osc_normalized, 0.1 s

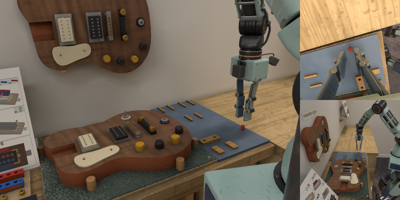R 468 -105 74, 0 1 -100, -95 -31 0, 22. Base. Camera -209 281 412, 93 -11 -36, -13 -99 -5

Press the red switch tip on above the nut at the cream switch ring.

[0.000, -0.004, -0.026, 0.000, 0.000, 0.000, 0.68, 0.000, 0.000, 0.000]
